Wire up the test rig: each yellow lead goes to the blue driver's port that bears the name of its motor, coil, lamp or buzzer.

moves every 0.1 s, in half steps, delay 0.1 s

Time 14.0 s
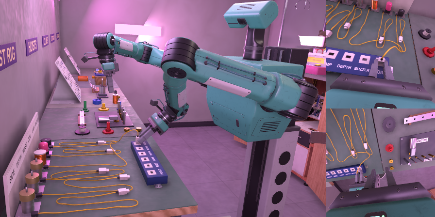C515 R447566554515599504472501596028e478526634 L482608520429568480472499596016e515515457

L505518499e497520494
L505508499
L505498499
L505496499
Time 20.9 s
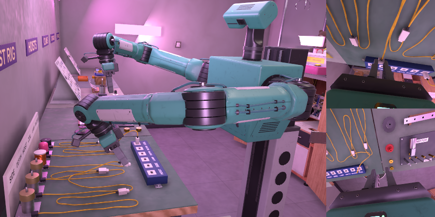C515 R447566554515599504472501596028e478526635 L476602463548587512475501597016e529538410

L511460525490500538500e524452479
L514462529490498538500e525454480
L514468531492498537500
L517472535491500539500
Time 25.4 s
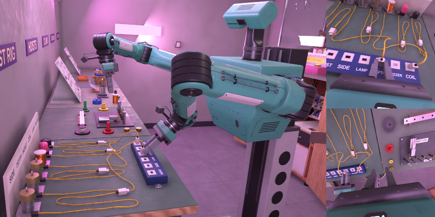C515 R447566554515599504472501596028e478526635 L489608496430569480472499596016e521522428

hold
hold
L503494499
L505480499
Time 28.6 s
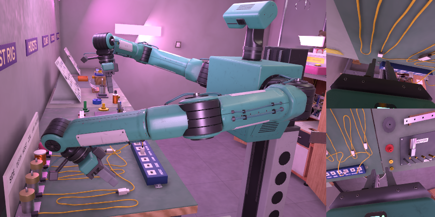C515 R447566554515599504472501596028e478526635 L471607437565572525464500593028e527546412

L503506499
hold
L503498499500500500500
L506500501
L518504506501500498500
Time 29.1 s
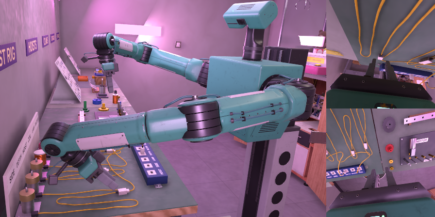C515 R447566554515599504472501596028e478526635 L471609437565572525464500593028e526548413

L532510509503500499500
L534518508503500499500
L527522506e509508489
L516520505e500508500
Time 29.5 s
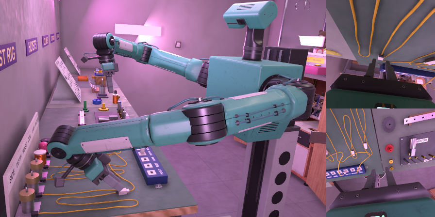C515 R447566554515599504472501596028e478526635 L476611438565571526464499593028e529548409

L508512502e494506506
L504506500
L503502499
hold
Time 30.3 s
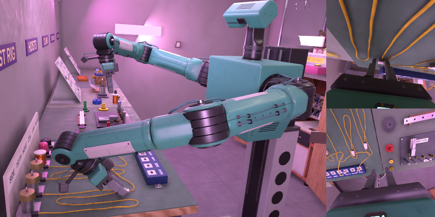C515 R447566554515599504472501596028e478526635 L477615439566571526464499593017e530549409

hold
L504490500
L504472500501500503500
L503456502497502512500
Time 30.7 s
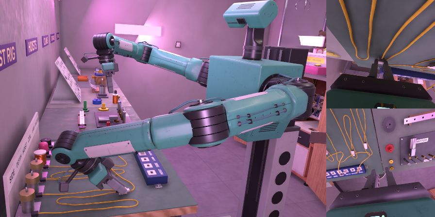C515 R447566554515599504472501596028e478526635 L478614439565571526464499593016e530549409

L504450505493502524500
L508450507488502532500
L510452510488500537500
L510454515487500539500
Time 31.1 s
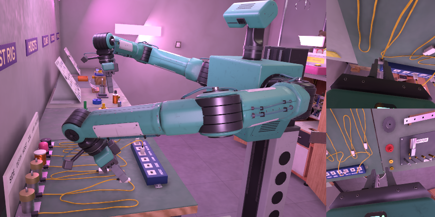C515 R447566554515599504472501596028e478526635 L478604441552583520465499594016e535540402

L511458518488502537500e541448468
L512460523488502537500
L517462526488502537500
L518464529487502539500
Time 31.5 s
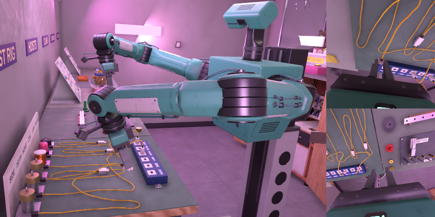C515 R447566554515599504472501596028e478526635 L480596445527596512467498594016e545528394

L520470533487500539500
L521476535490500538500
L523480536490502538500
L523486536488502537500
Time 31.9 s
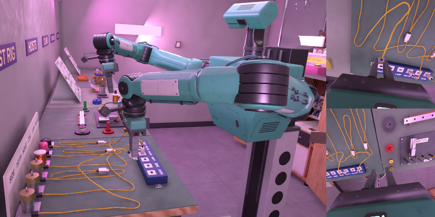C515 R447566554515599504472501596028e478526635 L484591452499600503468497595016e552521389

L524490539488502537500e511472502
L525494540488502537500
L525500540488502537500
L524510539486502536500
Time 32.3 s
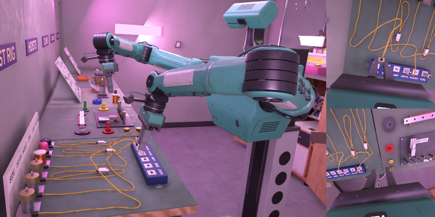C515 R447566554515599504472501596028e478526635 L489589460473596493470498595016e556515389

L522514538486500536500
L522520534488500537500
L521526531487502539500
L517532526488502537500
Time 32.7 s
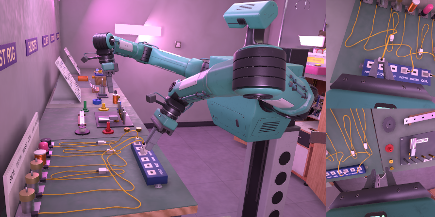C515 R447566554515599504472501596028e478526635 L493593467448584485471499596016e551514392

L513538521489502535500
L510538515492500526500e457538526
L508532509495500513500
L505520503
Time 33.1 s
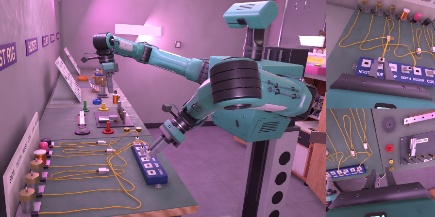C515 R447566554515599504472501596028e478526635 L495601471432570480472500596016e542522398

L504512500
hold
hold
hold
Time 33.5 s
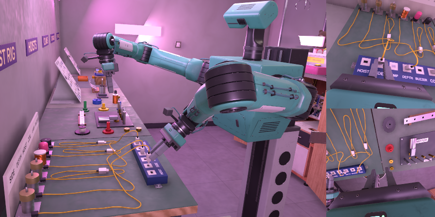C515 R447566554515599504472501596028e478526635 L496603472431570480472500596016e539524400

hold
hold
L500500500
hold
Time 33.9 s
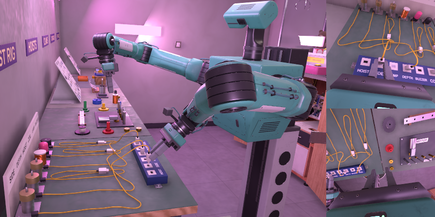C515 R447566554515599504472501596028e478526635 L496603472431570480472500596016e540524400

hold
hold
L504502500502500501500
L506508501
L504510500502498501500
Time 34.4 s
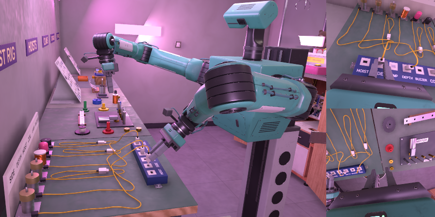C515 R447566554515599504472501596028e478526635 L495603472431570480472500596016e539525400

L503508499
L503508499
L503510499
L503514499
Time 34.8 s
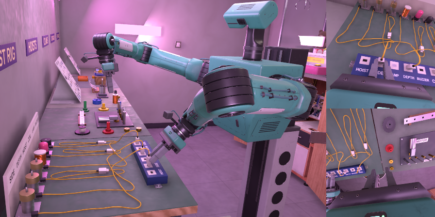C515 R447566554515599504472501596028e478526635 L496606472431569480471499596016e539527400

L503518499
L503524499
L503526499
L503520499
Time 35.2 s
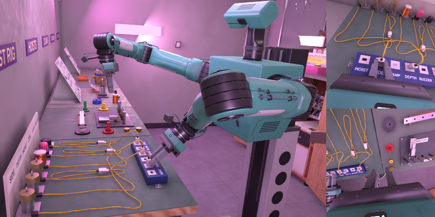C515 R447566554515599504472501596028e478526635 L496608472430568479471499596016e538529400

hold
L503510499
L503500499
L503498499
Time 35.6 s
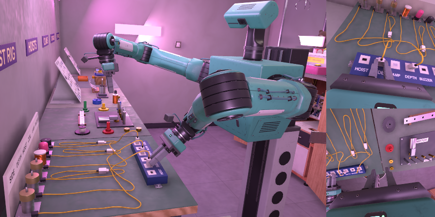C515 R447566554515599504472501596028e478526634 L496608472430568479471499596016e537530401

L503496499
hold
hold
R505500480 L503496499499500502512
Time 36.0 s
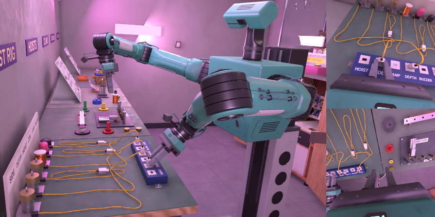C515 R447566554515599504472501596028e478526635 L496608472431570480471499596016e538529400

R508502458501500498500 L503494499
R509504436503500495500 L505480499
R508506422502502492500 L509462496501500498500
R510510407504502489500 L511440493504500493500
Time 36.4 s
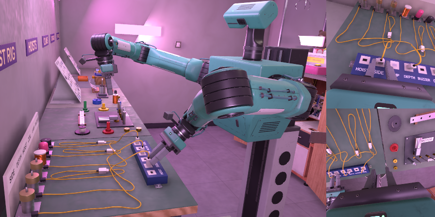C515 R448567544517598505473500596028e474526628 L496605472431569480471500596028e538528400

R512512399504502486500e463496400 L512426486505500487500
R513514394504500486500e468498396 L512418472505500480500
R514516392503502488500e471506391 L511412458507502476540
R514520392504502486500e476512389 L506414441509502473540
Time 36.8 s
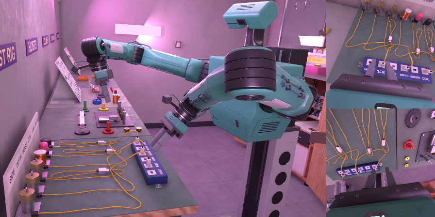C515 R449570523527596507473500596028e467525609 L498590468439577482471500596028e548516395

R513524394504502486500e483512386 L502424428509500473540
R512528396504502486500 L498438416509500473519
R511532398503502488500 L495446409507500472500
R510538399503502488500 L491456403507500472500
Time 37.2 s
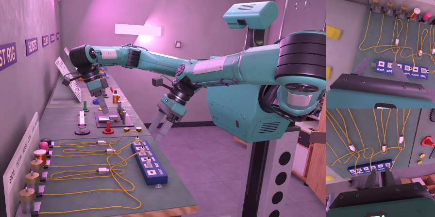C515 R451576501537592510475500597028e463527586 L498575452456589488472499596070e570507384

R509544404504502486500 L490466402507500472500
R511552409502502485500 L487474402507500472500e536510482
R509562415502502485500 L488480405506500473500e519506490
R507572428503502488500 L489484415504500477500
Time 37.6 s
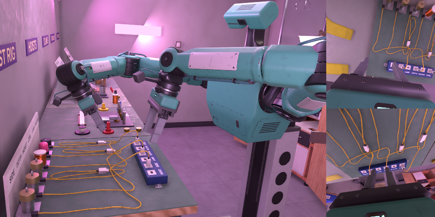C515 R453586481547587511476500597028e464535563 L496569432475597494472499596070e582509378

R505576443503500488500 L490488430503500483500
R504574461503500490500 L493492445502500489500
R504568477501502494500 L494494462
R503556490 L499494481
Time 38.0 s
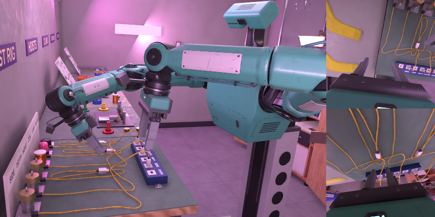C515 R454600470555583514477499597028e470546544 L493567418485599496472499596070e584511377

R503540499
R501520503500500500500
L500498504
hold
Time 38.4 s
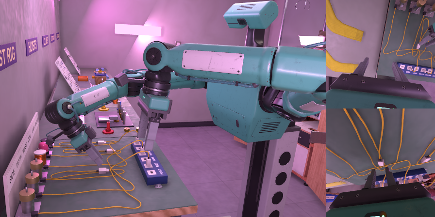C515 R454609468556582513477500597028e472551540 L493566416485599496472500596070e585512377

hold
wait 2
R501498505
R499498509 L500498507
hold
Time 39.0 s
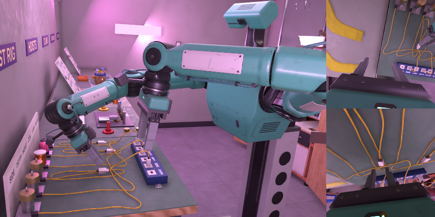C515 R454609468556582513477499597028e472551540 L493566416485599496472500596070e585512377

hold
hold
hold
R509506505510500503500
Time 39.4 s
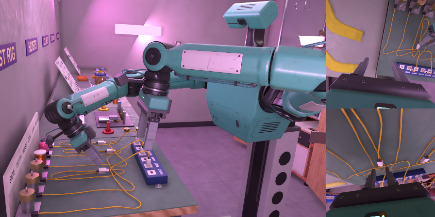C515 R454609469556582513477500597028e472551540 L493566416485599496472500596070e584512377

R512514507522500506500
R513518505528500507500
R510518503527500509500
R509520505519500507500
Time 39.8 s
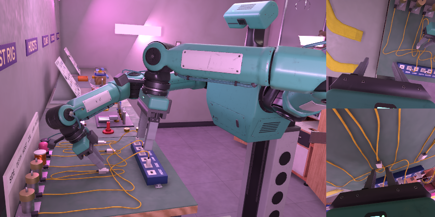C515 R455612469553581526478484596028e474552535 L493566416485599496472500596070e584512377

R506518506511500504500
R503512506
R501508505
R502504504
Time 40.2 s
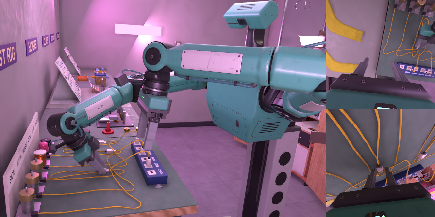C515 R456616469551580532478476595028e478554529 L493566416485599496472500596070e584512377

R502502504
hold
hold
R504498505500500500472
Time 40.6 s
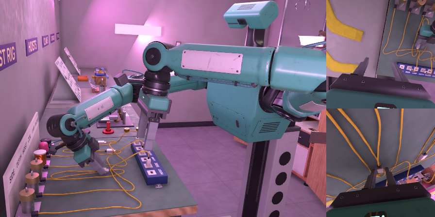C515 R456616469550580532478476595028e478554529 L493566416485599496472500596070e584512377

hold
hold
hold
R502496504
R503482502
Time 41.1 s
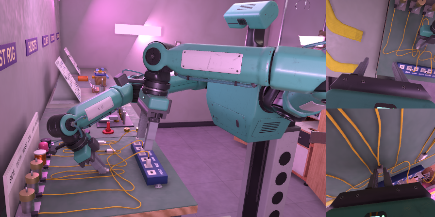C515 R456616469551580532478476595016e478554529 L493566416485599496472500596070e584512377

R505466503498498503500
R508452502495496513500
R510448503490496525500
R515448502486496531500e469436554 Le495502501
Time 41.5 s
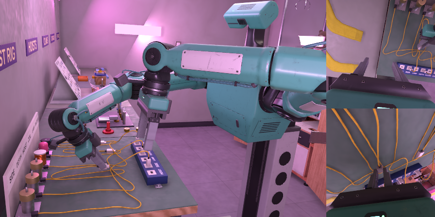C515 R457611469547583532478476595016e475550533 L493566416485599496472500596070e584512377

R521450500485496533500
R524454498485496533500
R527458497485496533500
R532462497487494534500
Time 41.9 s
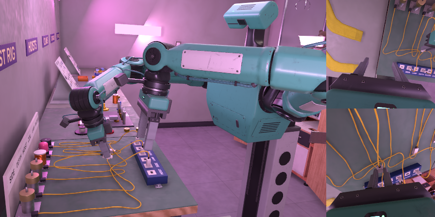C515 R460601469525594524480480596016e470536545 L493566416485599496472500596070e584512377

R536464498487494534500
R540468495485494533500
R542472494485494533500
R544478495485494533500
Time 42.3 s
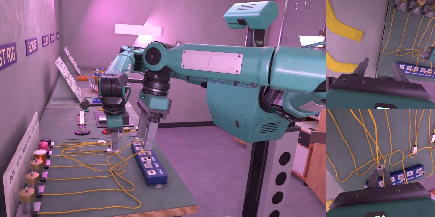C515 R467594467499599515480485597016e469525551 L493566416485599496472500596070e584512377

R547482495485496533500
R547486495485496533500
R547490495487494534500
R547494495487494534500
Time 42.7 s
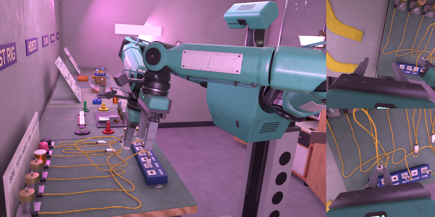C515 R477590466475597504480490597016e471517552 L493566416485599496472500596070e584512377

R548498493487494534500
R548504493487494534500e528470459
R547508495487496534500
R546514496487496534500
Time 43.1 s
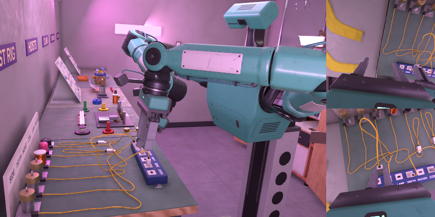C515 R486590464452587494477494597016e476510546 L493566416485599496472500596070e584512377

R544518495487494534500
R540526495486494536500
R534530497485494533500
R529536498487494530500
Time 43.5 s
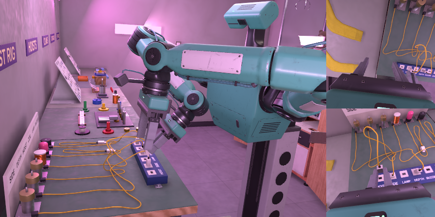C515 R495594462432571484475497597016e483508533 L493566416485599496472500596070e584512377

R522540499490496525500
R513536501494498515500
R506526501
R501512503
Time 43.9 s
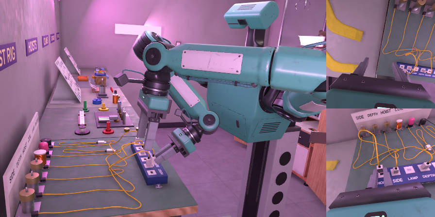C515 R500602461421557477472500596016e489512522 L493566416485599496472500596070e584512377

R502506504
hold
hold
hold
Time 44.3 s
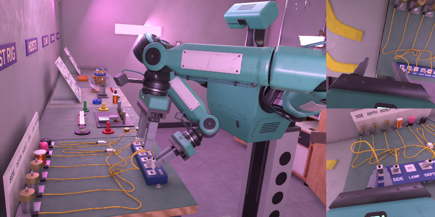C515 R500604461421557477472500596016e489514521 L493566416485599496472500596070e584512377

hold
hold
R500498500
hold
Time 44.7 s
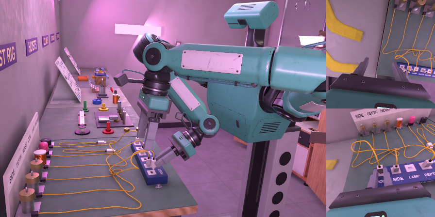C515 R500604461421557477472500596016e489514521 L493566416485599496472500596070e584512377

hold
hold
R498504503500502500500
R494510503
R496510502e490520501
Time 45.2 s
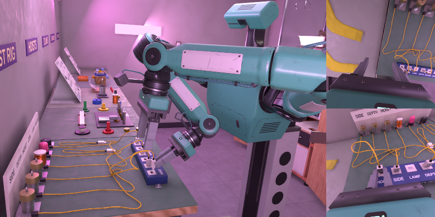C515 R500604461421557478472500596016e489514521 L493566416485599496472500596070e584512377

R499508502e486526504
R501510503e485530505
R501512503e485532505
R501512503
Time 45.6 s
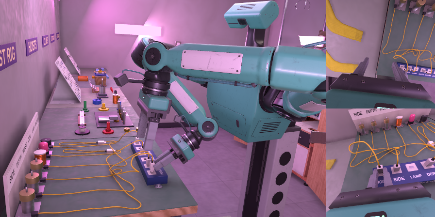C515 R499607461421557478473500596016e487519521 L493566416485599496472500596070e584512377

R501518503
R501524503
R499528502
hold
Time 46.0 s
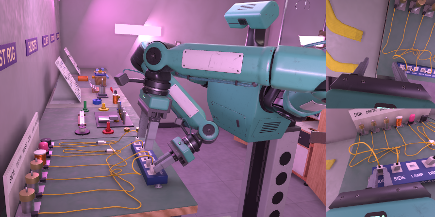C515 R499609461420555478473500596016e487522520 L493566416485599496472500596070e584512377

hold
R501508503
R501500503
R501496503
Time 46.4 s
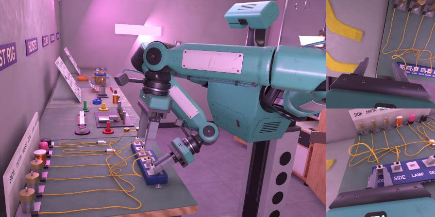C515 R499609461420555478473500596016e487522520 L493566416485599496472500596070e584512377

hold
hold
hold
R501496503500500500512
